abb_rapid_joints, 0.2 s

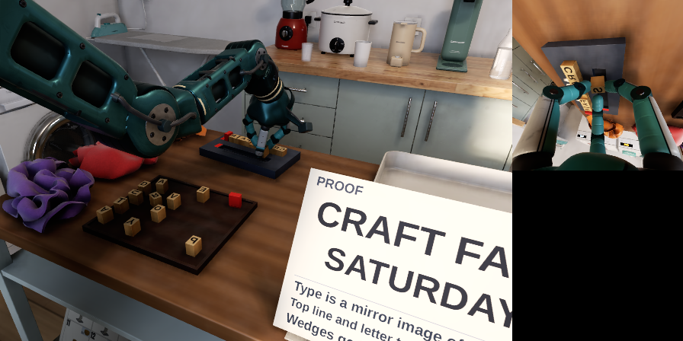R joints 4 41 63 -11 -60 -132, 704 -17 56, 25 28 -92, -75 66 0, 19, tips 0 -20 153, 17 10 152, -12 7 149. Torso joints 689. Base. Camera 1 -355 406, 79 39 -47, 45 -89 2
MoveAbsJ [3.9,41.2,62.8,-10.8,-60.2,-132.5], vmax, fine, tool0;
g_MoveTo 18.9;
Set_thumb [0.0,-19.7,152.8];
Set_index [17.4,10.0,152.4];
Set_middle [-11.7,6.8,149.5];
Set_torso [689.4];
Set_base [0.0,0.0,0.0];

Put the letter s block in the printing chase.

MoveAbsJ [3.8,41.1,61.9,-11.8,-59.0,-132.6], vmax, fine, tool0;
g_MoveTo 3.9;
Set_thumb [0.0,-13.7,150.2];
Set_index [10.6,6.1,149.2];
Set_middle [-11.8,6.1,149.4];
Set_base [0.2,0.0,0.0];
